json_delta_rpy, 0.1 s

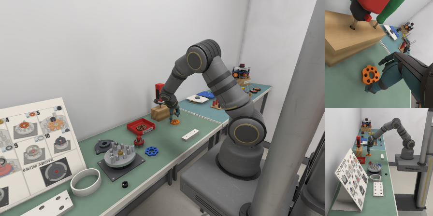R 484 -128 32, 0 0 -100, 20 -98 0, 46, tips 13 -1 104, 13 79 106, 6 37 62. Base. Camera -71 489 453, 67 -63 -39, -68 -73 -1

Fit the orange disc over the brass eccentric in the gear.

{"arm": {"position": {"x": 0.5, "y": 0.2, "z": -2.1}}}
